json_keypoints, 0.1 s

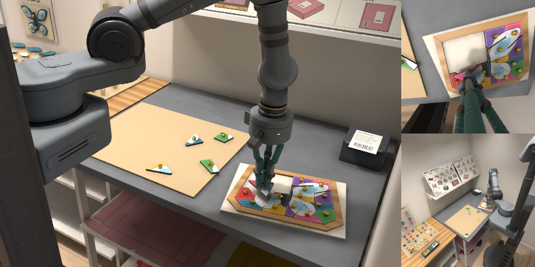R 420 -316 60, 0 0 -100, 67 -74 0, 11. Base. Camera -350 -589 666, 74 45 -50, 52 -85 1
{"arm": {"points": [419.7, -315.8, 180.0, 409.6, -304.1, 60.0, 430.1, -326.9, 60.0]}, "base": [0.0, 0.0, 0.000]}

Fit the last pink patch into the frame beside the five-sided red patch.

{"arm": {"points": [419.6, -316.8, 168.0, 412.6, -310.3, 48.0, 426.0, -325.1, 48.1]}}
